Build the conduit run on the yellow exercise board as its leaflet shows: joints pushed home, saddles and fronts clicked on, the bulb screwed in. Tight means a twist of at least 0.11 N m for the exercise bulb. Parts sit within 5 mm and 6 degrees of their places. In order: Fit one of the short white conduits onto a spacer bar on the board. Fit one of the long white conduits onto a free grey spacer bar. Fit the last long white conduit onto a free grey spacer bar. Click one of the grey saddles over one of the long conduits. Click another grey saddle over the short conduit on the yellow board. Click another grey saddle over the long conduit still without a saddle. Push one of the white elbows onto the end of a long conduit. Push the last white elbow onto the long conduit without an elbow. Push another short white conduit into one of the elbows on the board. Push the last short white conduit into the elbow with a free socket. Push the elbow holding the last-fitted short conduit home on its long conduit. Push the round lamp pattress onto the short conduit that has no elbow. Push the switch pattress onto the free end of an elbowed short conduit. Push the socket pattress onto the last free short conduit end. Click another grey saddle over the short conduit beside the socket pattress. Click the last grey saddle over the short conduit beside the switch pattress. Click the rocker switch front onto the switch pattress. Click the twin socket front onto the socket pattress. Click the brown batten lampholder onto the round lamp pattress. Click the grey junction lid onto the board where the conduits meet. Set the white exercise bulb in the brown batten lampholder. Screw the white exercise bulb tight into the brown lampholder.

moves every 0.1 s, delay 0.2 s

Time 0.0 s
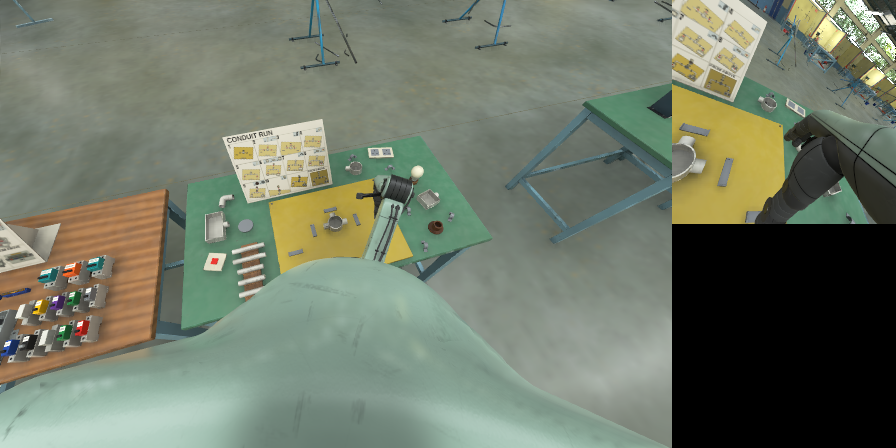C560 R540680378500600500511500599115t519487648i527625649m505626650r484626645e514660276 E507560

hold
E496490
E487469
E477447
E474439
E480453
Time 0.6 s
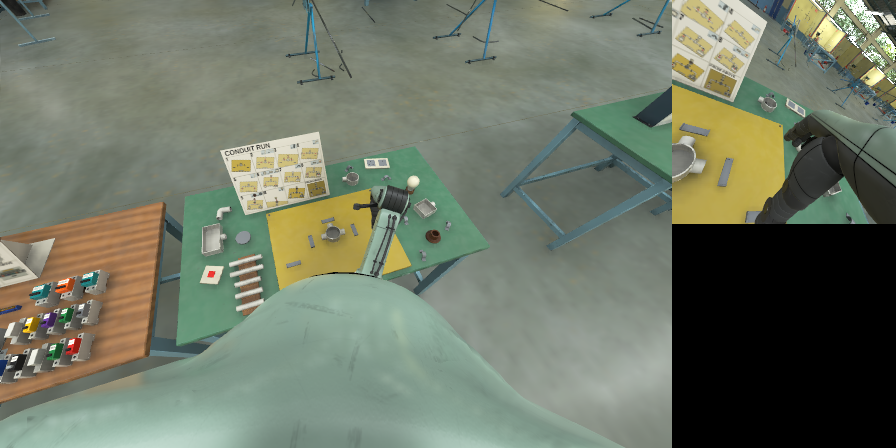C554 R534681378500600500506500600115t519487648i527625649m505626650r484626645e512662275 E504554

hold
hold
hold
hold
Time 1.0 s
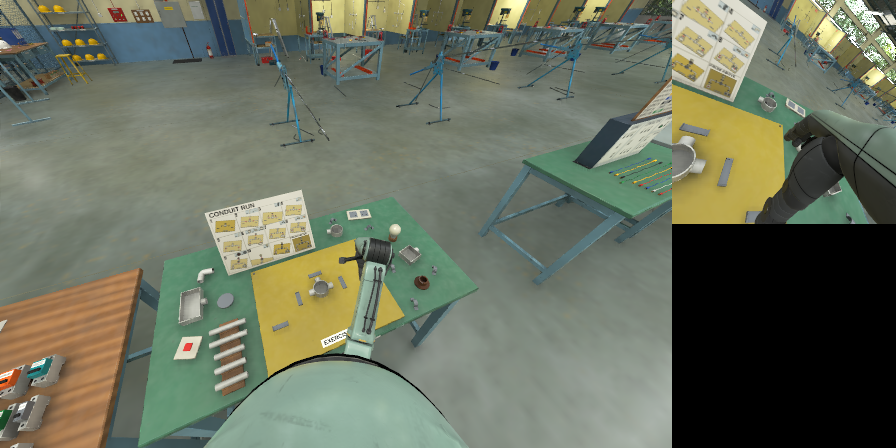C545 R524684378500600500499500600115t519487648i527625649m505626650r484626645e509665273 E500545

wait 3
B500500503
B499500508
B498500515
B497500522
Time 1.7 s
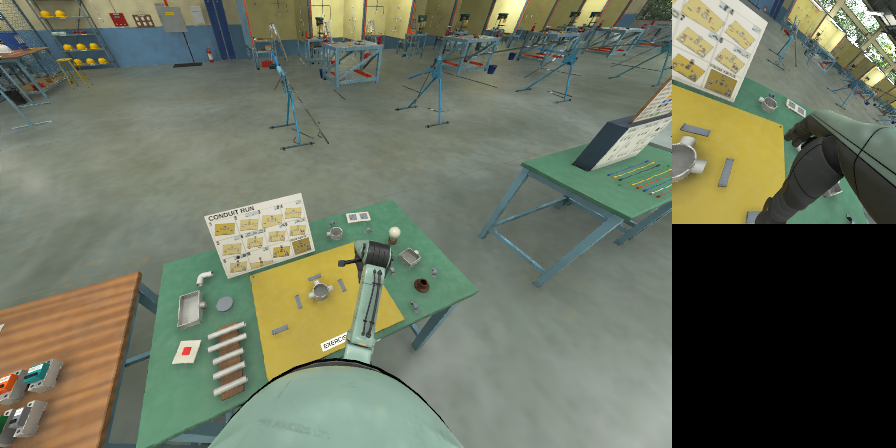C545 R524684378500600500499500600115t519487648i527625649m505626650r484626645e509665273 E500545

B496500529
R499500500 B495500535
B495500540
R499500500 B494500545
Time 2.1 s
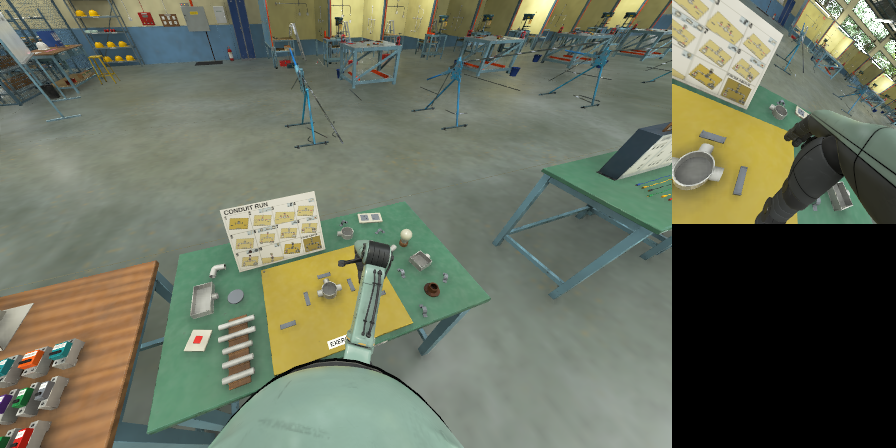C545 R523684378500600500499500600115t519487648i527625649m505626650r484626645e509665273 E500545

B493500550
B493500555
B493500558
R499500500 B492500561
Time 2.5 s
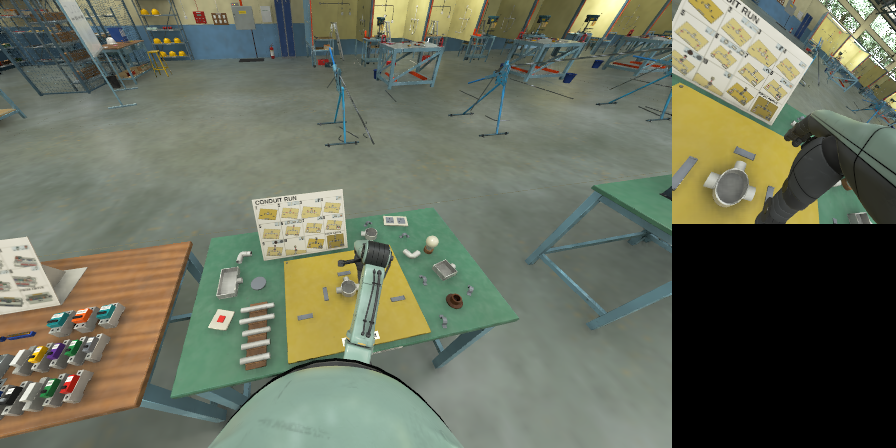C545 R523684378500600500499500600115t519487648i527625649m505626650r484626645e509665273 E500545

B491499564
B491499567
B491499567
B491499567
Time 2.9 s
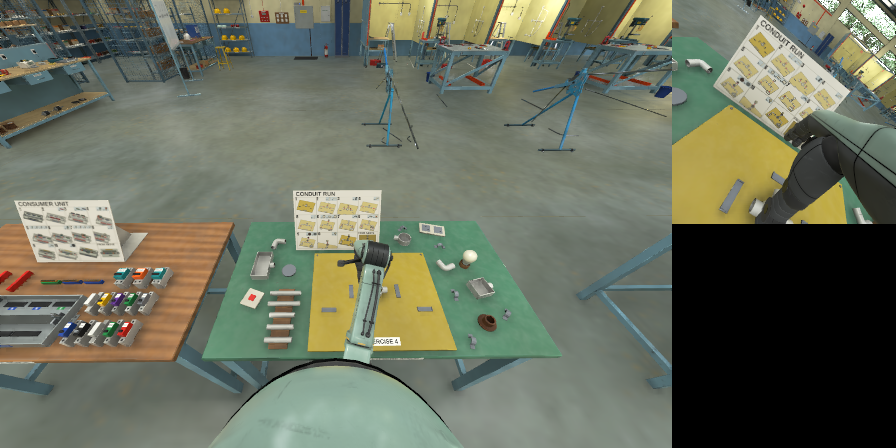C545 R523684378500600500499500600115t519487648i527625649m505626650r484626645e509665273 E500545

B491499567
B491499567
B491499565
B492499563
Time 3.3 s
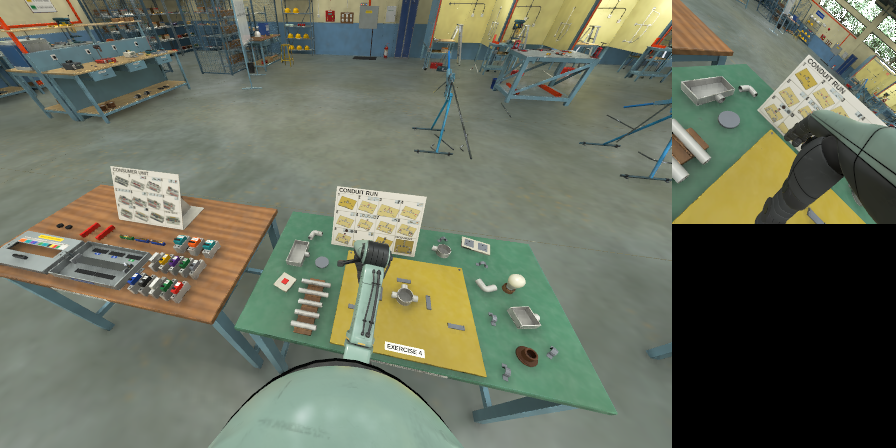C545 R523684378500600500499500600115t519487648i527625649m505626650r484626645e509665273 E500545

B492499560
B492500556
B493500552
B494500548
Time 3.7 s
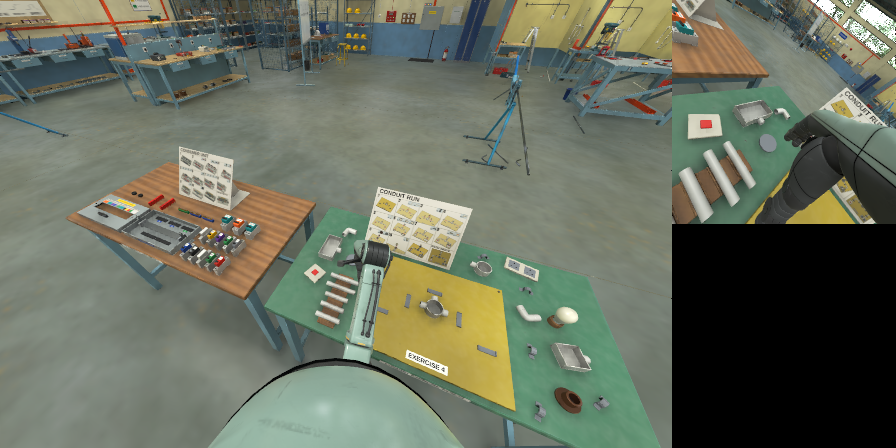C545 R523684378500600500499500600115t519487648i527625649m505626650r484626645e509665273 E500545

B494500543
R501500500 B495500538
B496500532
B497500526
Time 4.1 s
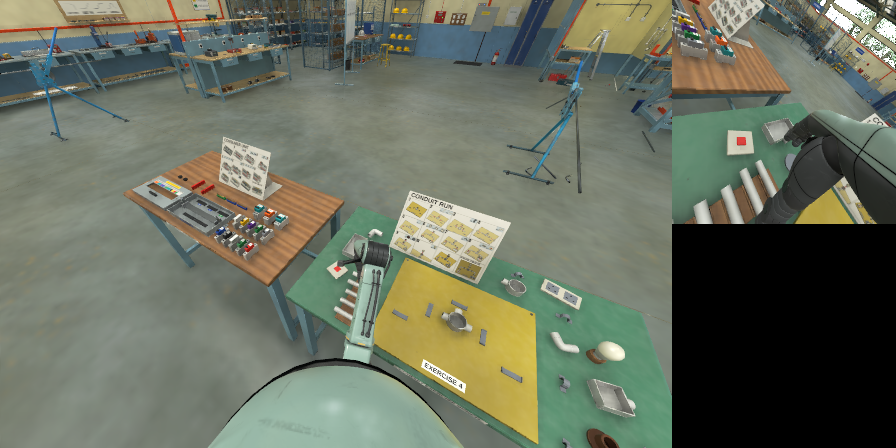C545 R523684378500600500499500600115t519487648i527625649m505626650r484626645e509665273 E500545

B498500519
B498500512
R501500500 B499500505
B494500501
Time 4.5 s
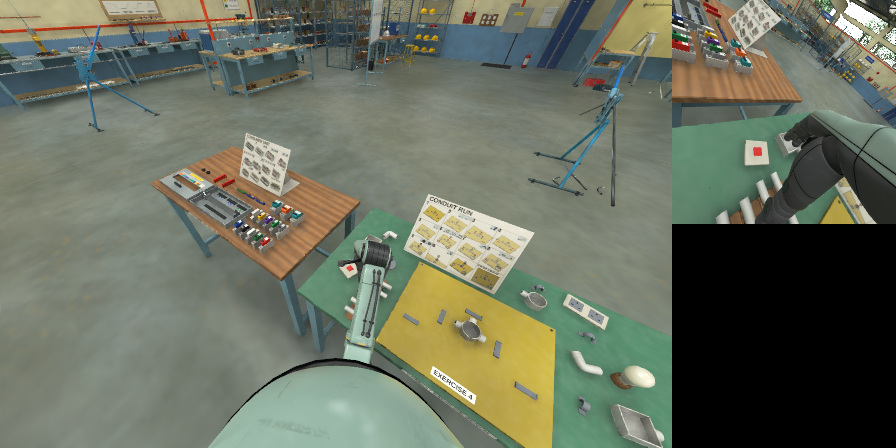C545 R523684378500600500499500600115t519487648i527625649m505626650r484626645e509665273 E500545

B483500500
B470500499
B459500499
B452500499
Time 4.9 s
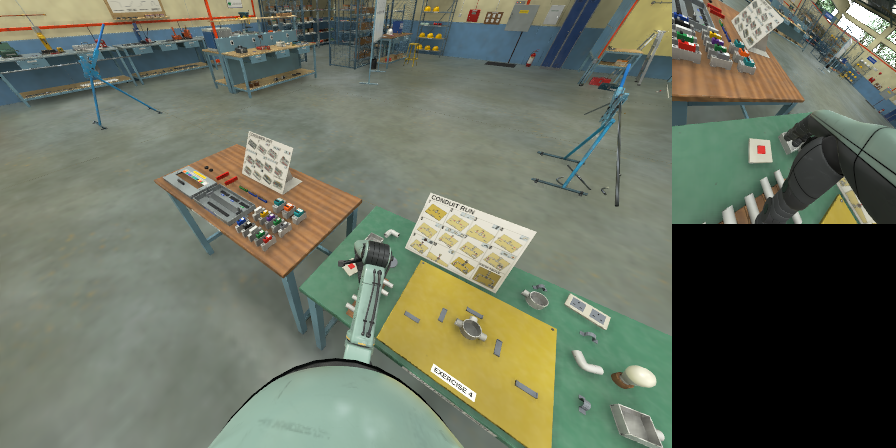C545 R524685377500600499499501600115t519487648i527625649m505626650r484626645e509665271 E500545

B450500499
B453500500
B460500500
B470500500
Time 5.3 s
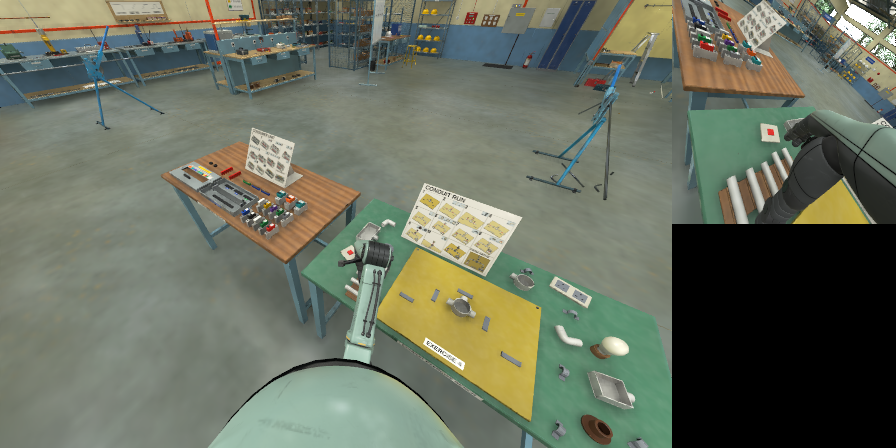C545 R524684378500600500499500600115t519487648i527625649m505626650r484626645e509665274 E500545

B483500500
B495500498
B499500491
B497500482
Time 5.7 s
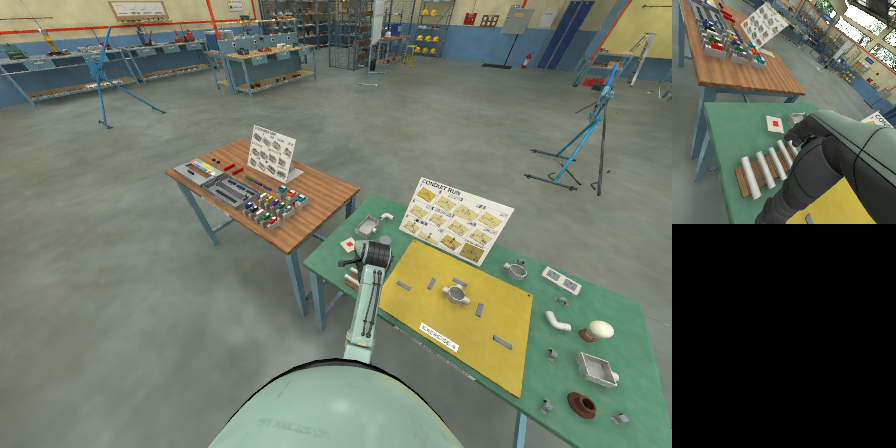C545 R524684378500600501499499600115t519487648i527625649m505626650r484626645e509665274 E500545

B494500473
R502497496 B492500464
R502498497 B491500456
B490500450
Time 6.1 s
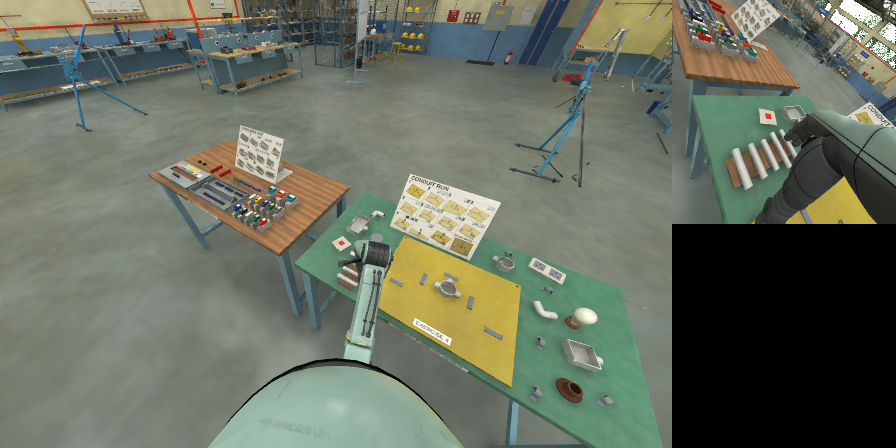C545 R524684378500600500499500600115t519487648i527625649m505626650r484626645e509665273 E500545

B488501444
B487501439
R501499498 B487501438
B487501437
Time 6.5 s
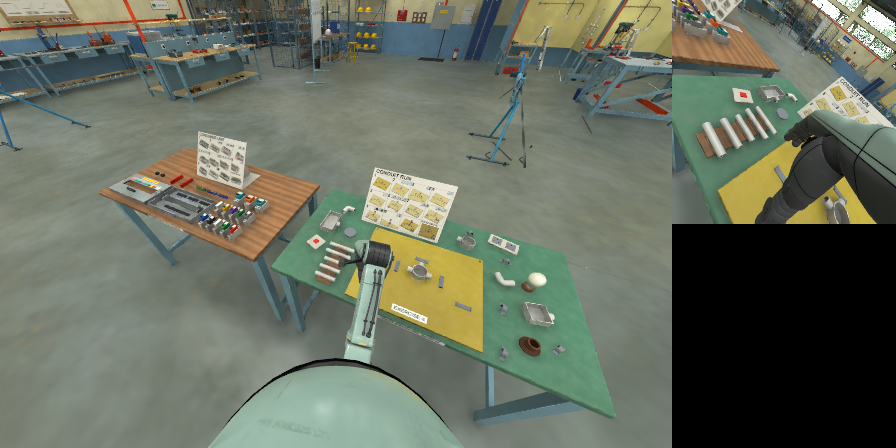C545 R524685378500600500499500600115t519487648i527625649m505626650r484626645e509665272 E500545

B486501436
B486501437
B487501441
B489501446
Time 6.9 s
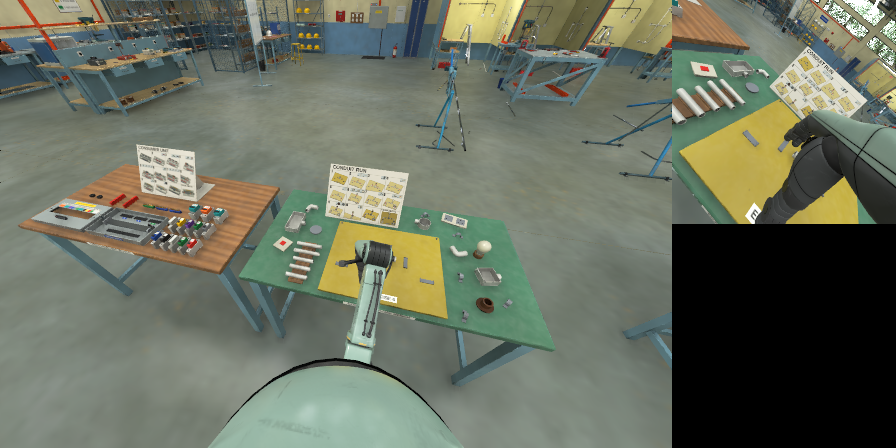C545 R524684378500600500499500600115t519487648i527625649m505626650r484626645e509665273 E500545

B490501451
B491501457
R499500501 B492500465
B494500473
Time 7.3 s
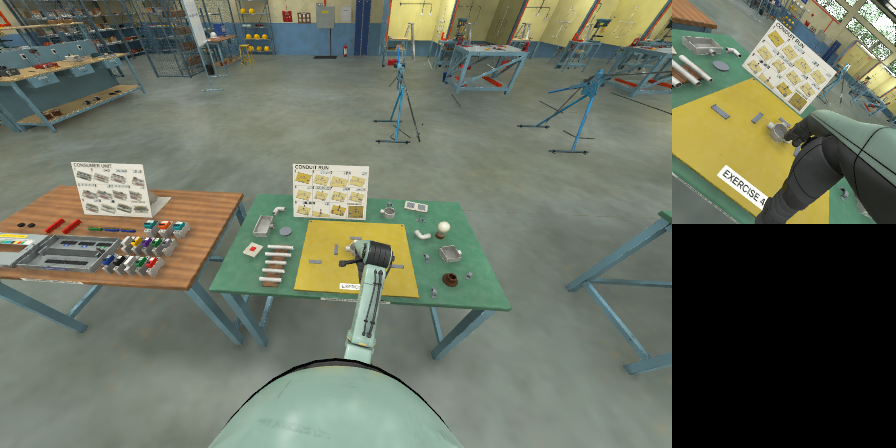C545 R524684378500600500499500600115t519487648i527625649m505626650r484626645e509665273 E500545

R499500500 B496500482
B498500491
R498500501
hold
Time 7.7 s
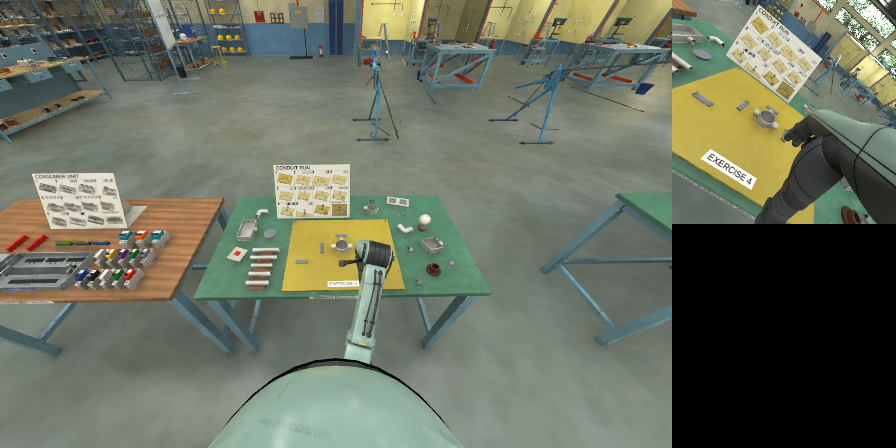C545 R524684378500600500499500600115t519487648i527625649m505626650r484626645e509665273 E500545

hold
hold
hold
hold
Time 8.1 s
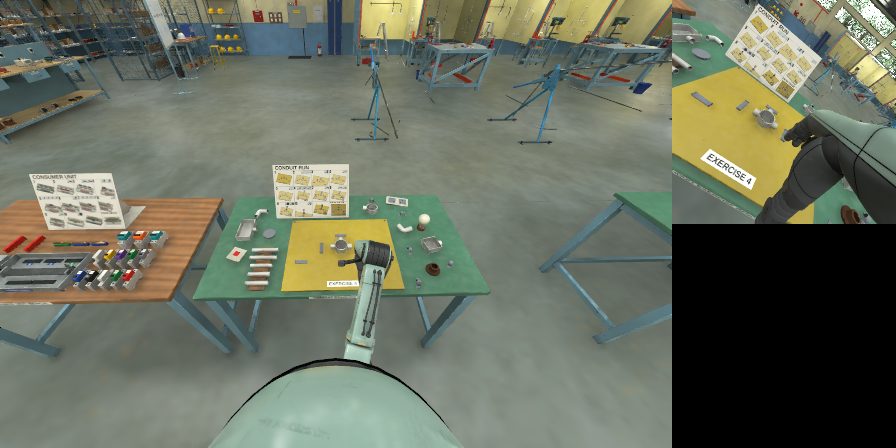C545 R524684378500600500499500600115t519487648i527625649m505626650r484626645e509665273 E500545

Ri501500500m501500500r500485501
Ri502500500m502500500r500454492
Ri503500500m502500500r502428461
Rm502500500r503440441
Rr503470448
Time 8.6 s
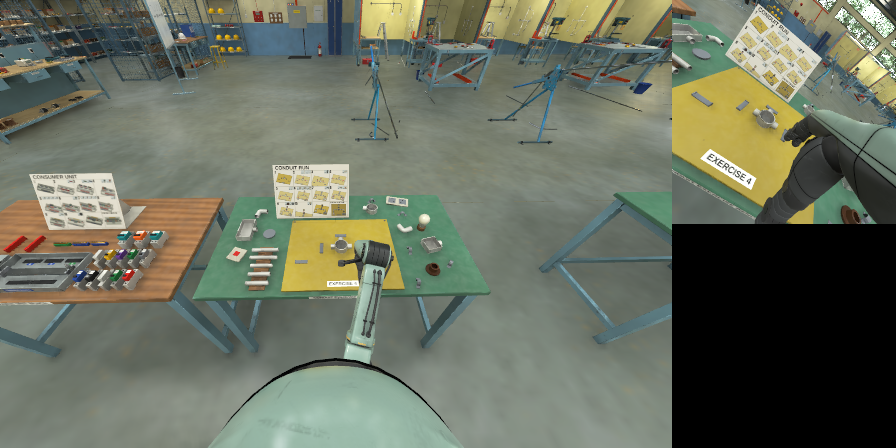C545 R524684378500600500499500600115t519487648i529625649m507626650r484593643e509665273 E500545

hold
Rr500499492
Rt500501500i500497501m500499500r500501495
R496495500t500504501i500493501m500496500
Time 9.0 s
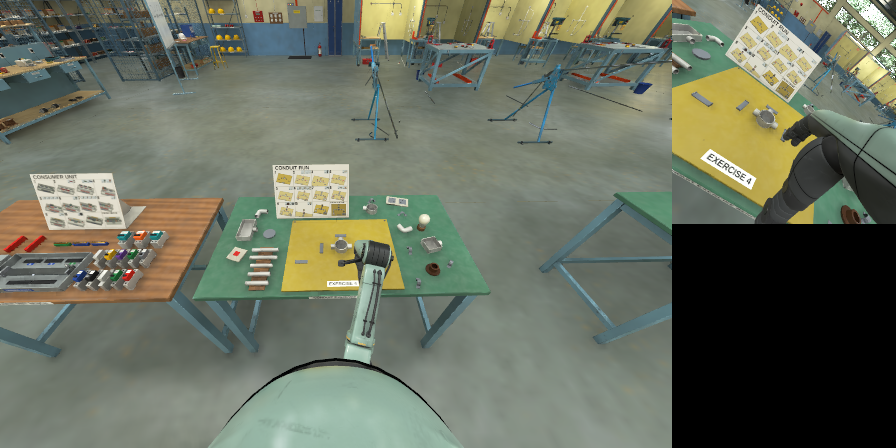C545 R524684378500600500499500600115t519487647i530625649m508626650r487547584e509665273 E500545

R491488500t500507501i500490501m500492500
R477485501t500509501i500490500m500490500
R461487501t500510500i500490499m500489500
R451492501t500511500i500490500m500489500
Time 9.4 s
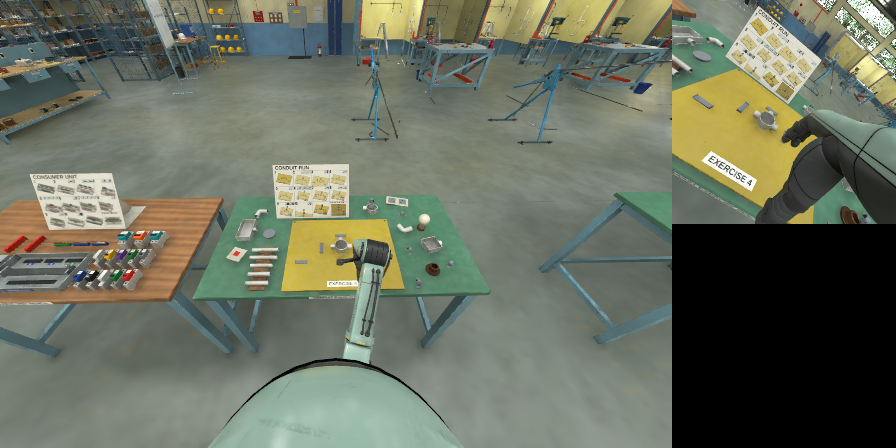C545 R520681378500600500499500600106t520492649i530616650m508620650r487548580e508665274 E500545

R446497501t500511500i501490500m500489500
R445500501t500511500i501490500m500489500
R446500502t500511500i500489500m500489500
R446499502500499501500t500511500i500489500m500489500
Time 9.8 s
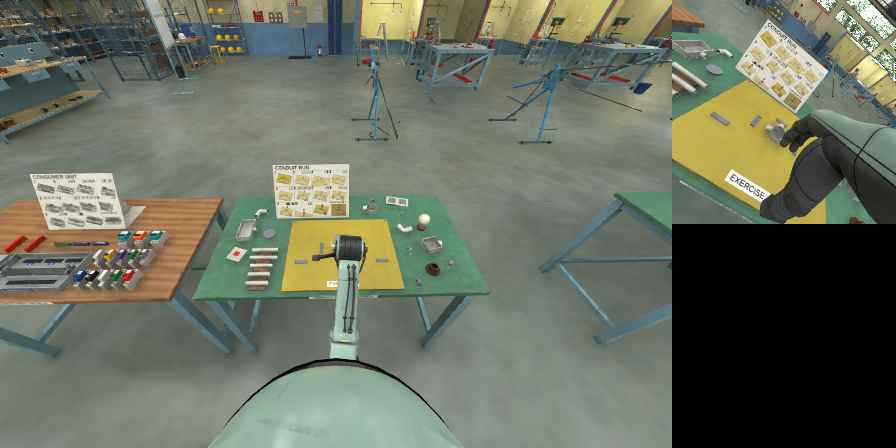C545 R499678378500600500499500600080t520506649i531603650m508606650r487548580e501665274 E500545

R446500502t500510500i500489500m500489500
R446500501t500510500i500489500m500489500
R445500501t500509500i500489500m500489500
R446501501t500509500i500494500m500489500
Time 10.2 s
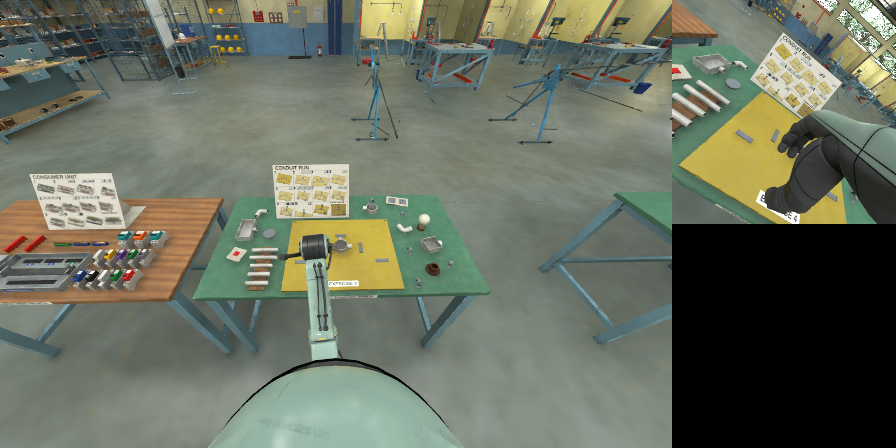C545 R475678379500600500499500600053t520519649i531589650m508592650r487548580e493664277 E500545

R446503502t500510500i500495500m500495500
R446506502t500503500i500498500m500496500
R447510501500499500500t500504500
R449516501t500502499i500498499m500497499r500500499
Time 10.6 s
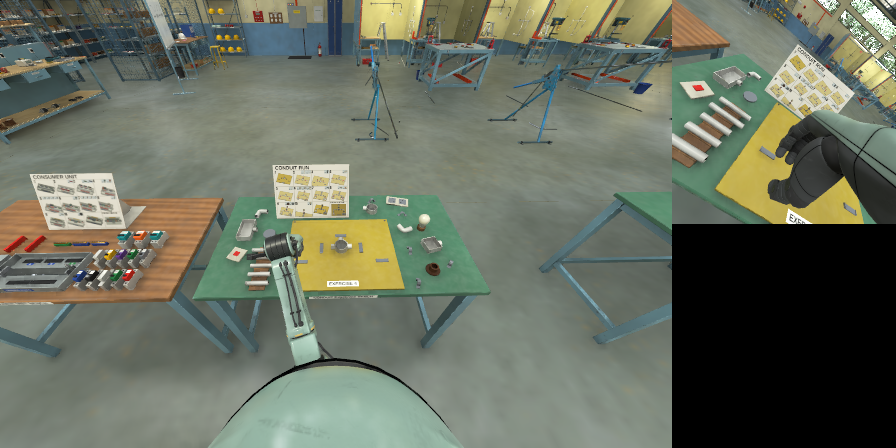C545 R450679379500600500499500600032t520530649i531580650m508581650r487548580e484661280 E500545

R452522501t499500500i500500499m501500500
R458530501t500501500i500501500m500501500
R465538501m500501500
R475544501501499501500i500500501
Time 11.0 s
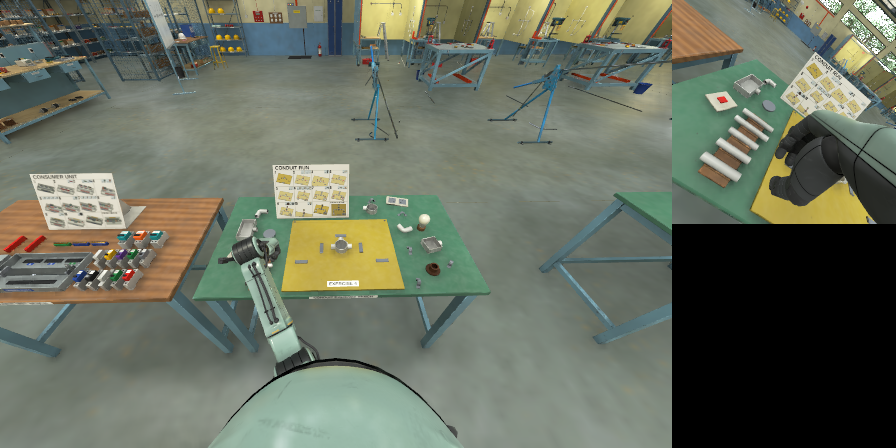C545 R428687380501600499498501600028t519531648i531579649m508579650r487548579e476659282 E500545

R485547500r500500501
R494539500
R499528500
R501515500
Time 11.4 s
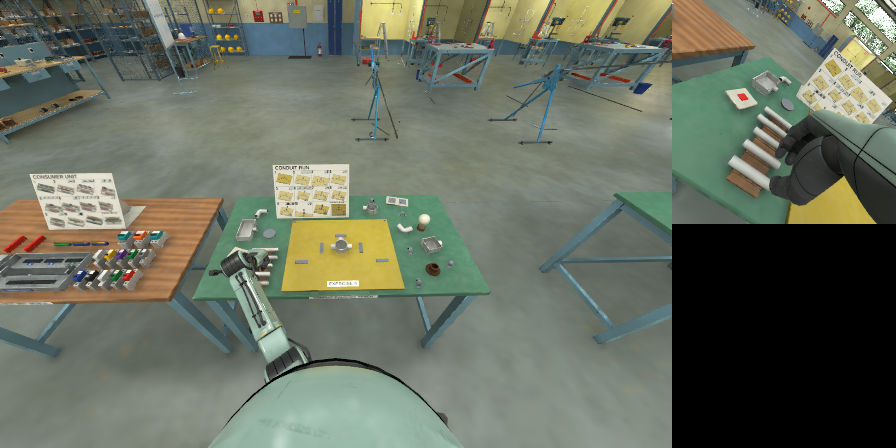C545 R418706380501600499497501600028t520532649i531580650m508580649r487548580e474659281 E500545

hold
hold
R501500500
hold
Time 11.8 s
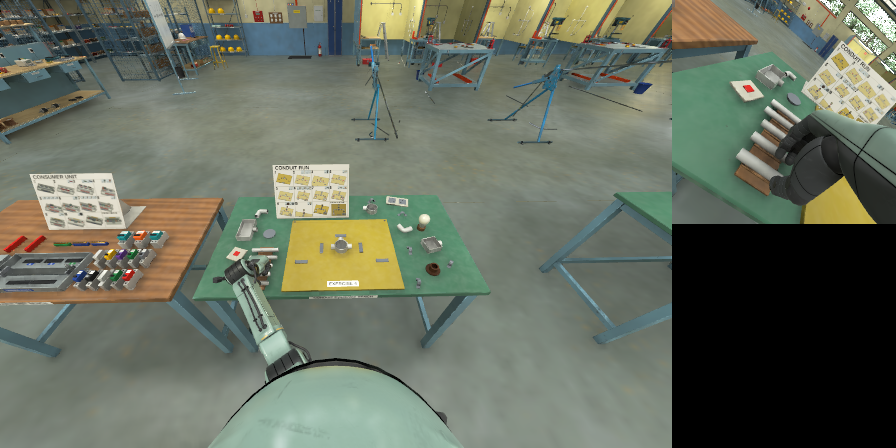C545 R418712380500600500497500600028t520532649i531579650m508580649r487548580e474659280 E500545

hold
R499508500
R499516499
R499517499
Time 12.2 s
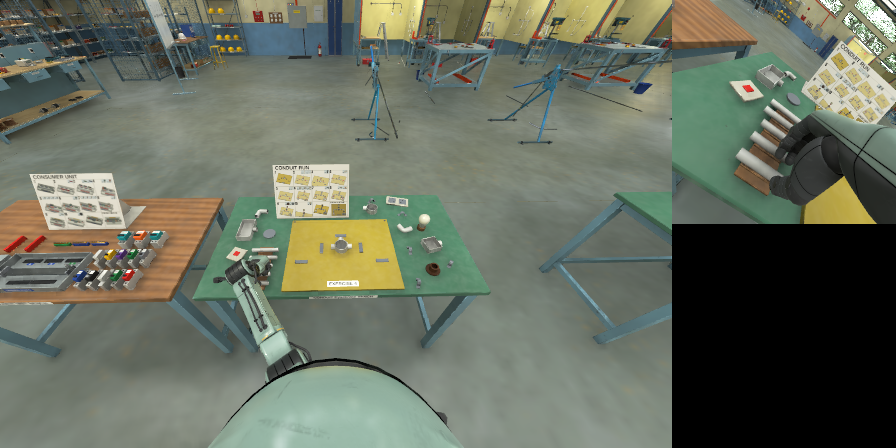C545 R418713380500600500497500600028t520532649i531579650m508580649r487548580e474659280 E500545

R500514500
R500508500
hold
hold
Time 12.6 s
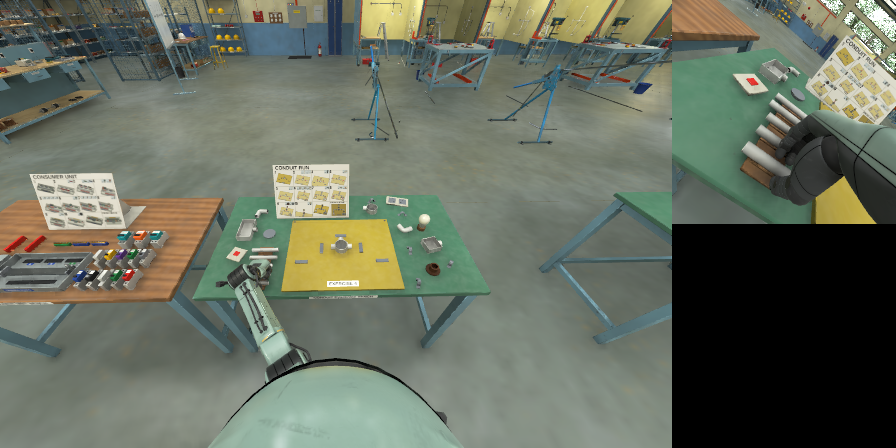C545 R418719380500600500497500600028t520532649i531579650m508579649r487548580e474659280 E500545

Rm500501501
hold
hold
R501500500
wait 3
Rt500504500i500495500m500496500
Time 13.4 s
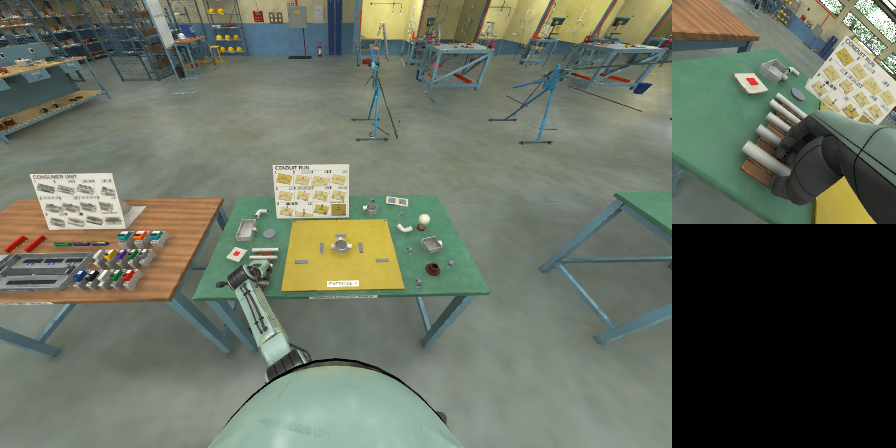C545 R418719380500600500497500600028t520532649i531579650m508580650r487548580e474659280 E500545

Rt500505500i500494500m500495500
Rt500505500i500493500m500495500
Rt500504500m500495500
Rt500504500i500499499m500495500
Rt500504500m500495500
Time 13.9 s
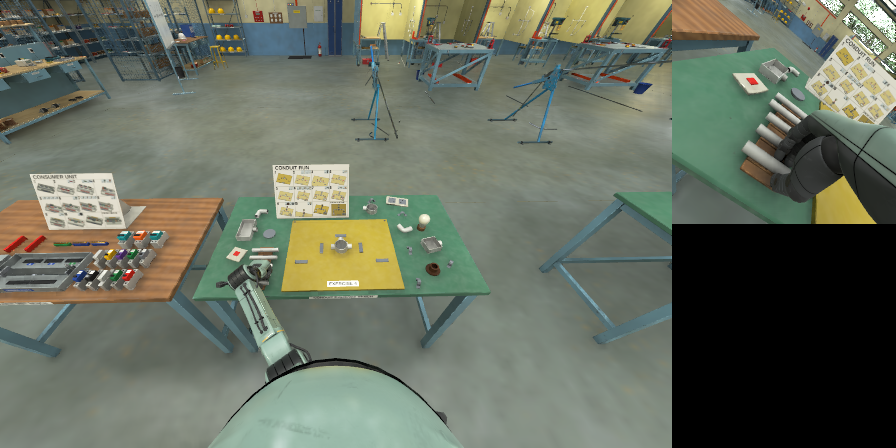C545 R418719380500600500497500600018t520537649i531574651m508575650r487548580e474659280 E500545

Rt500502499i499496499m500498499r500500499
Rt500506498i499494499m500496498r500500498
Rt501510497i499492499m500494497r500500496
Rt501511497i499493498
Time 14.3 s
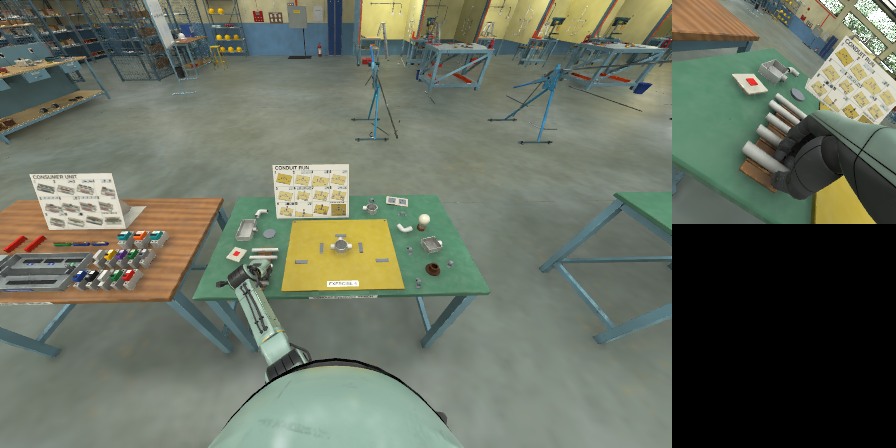C545 R418719380500600500497500600016t520538649i531573650m508573651r487548580e474659280 E500545

R500500499t501511497i499492498m500493497r500500496
R500498499r500500497
R499493499m499493497r500500497
R499486499r500501497
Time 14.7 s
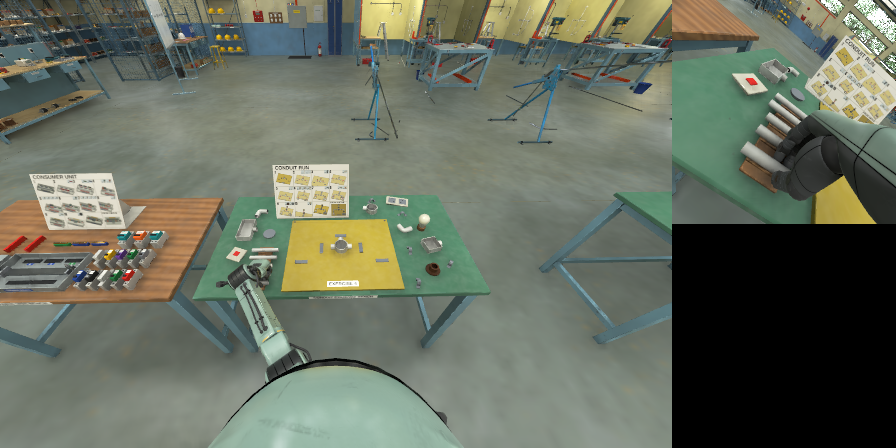C545 R418719380500600500497500600013t520540648i531572651m509573650r487549575e474659280 E500545

R501475499500496500500r500501497
R502465500500489500500t500501500m500500501r500501497
R511465502499482500500t500501500m500500501r500501497
R500511500500504500500t499494503i501501501m501501502r500499509
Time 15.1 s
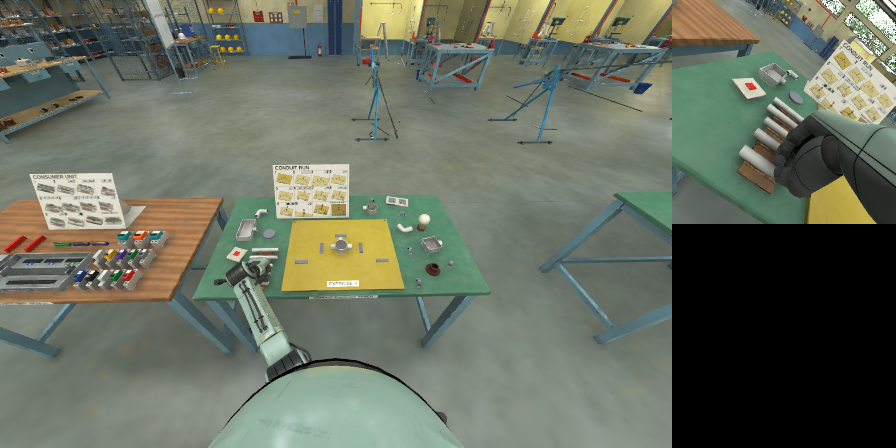C545 R418711380500600500493500600000t521549646i530565649m508567647r487549571e476660280 E500545

Rt499497502i501499501m500498501
Rt499499502i501499501m500497501
Rt500503501i500497501m500496501
Rt500504500m500496500
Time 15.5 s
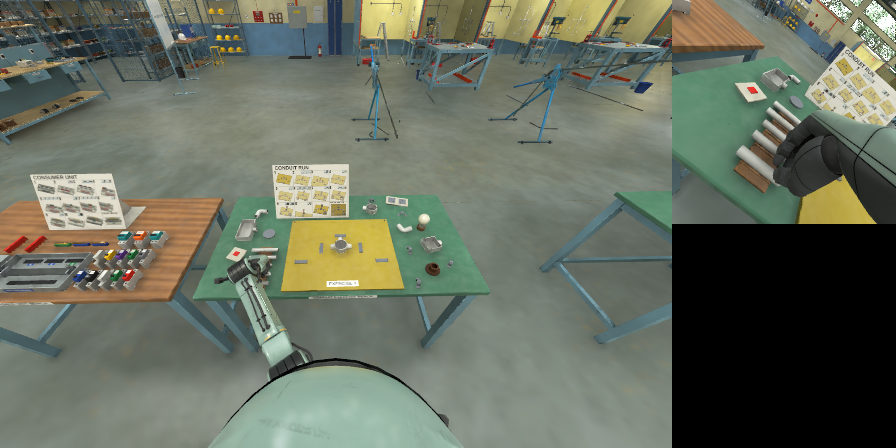C545 R418711379500600500493500600001t520545648i531565650m508566650r487548579e475659280 E500545

Rt500497500i500505500m500504500
Rt500492500i500511501m500509500
Rt500489500i500513500m500512500
Rt500488500i500512500m500512500
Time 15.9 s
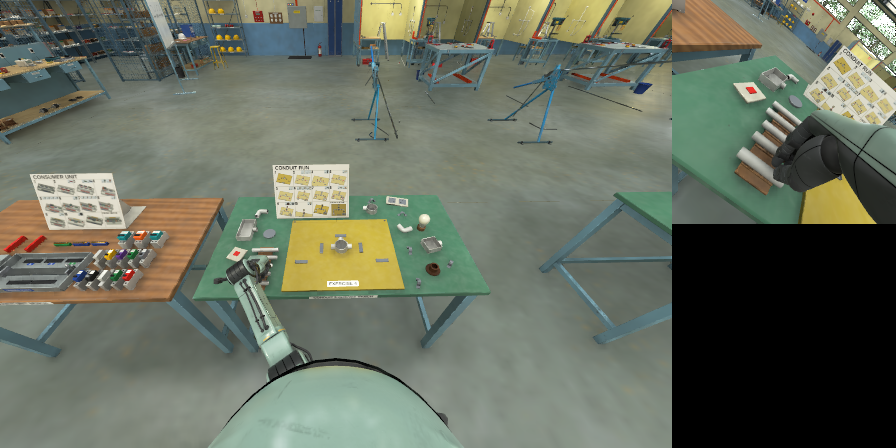C545 R418711380500600501493499600000t520546649i531565650m508565650r487549580e475659280 E500545

hold
hold
hold
hold
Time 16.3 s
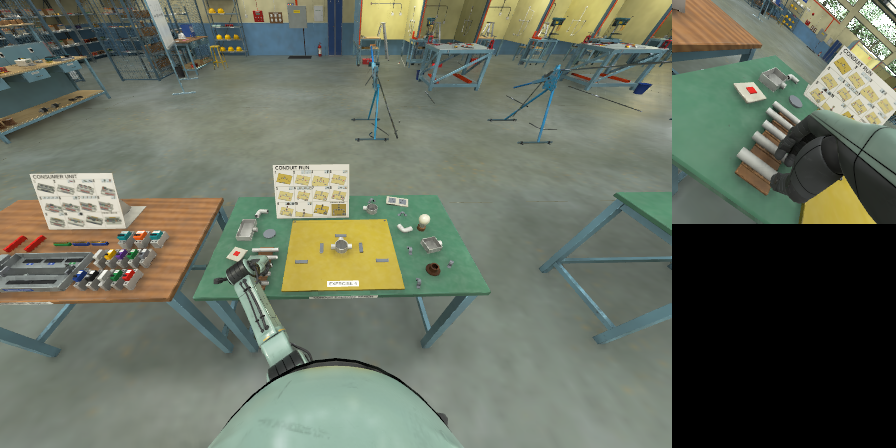C545 R418711380500600501493499600026t519534649i531579650m508579650r487549580e475659280 E500545

R500501500
R500506500499502500500
R500511500499504500500
R500513500500503500500
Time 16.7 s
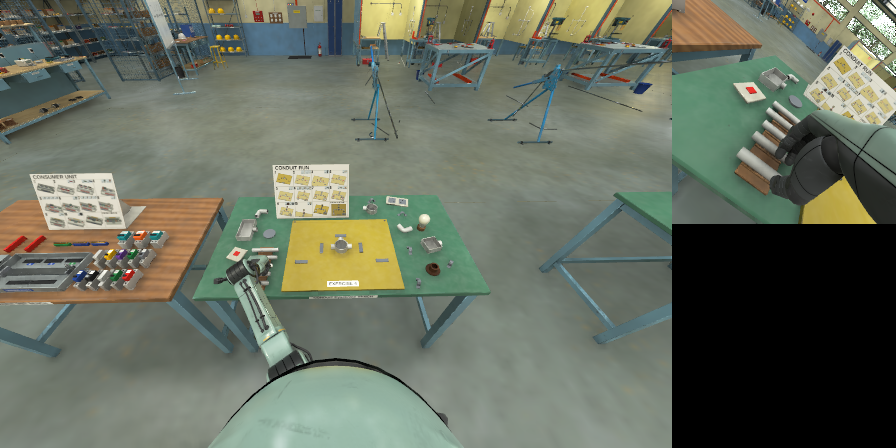C545 R418712380500600500493500600027t520533649i531579650m508579650r487549580e475659280 E500545

R500514500
R500513499
R500509499
hold
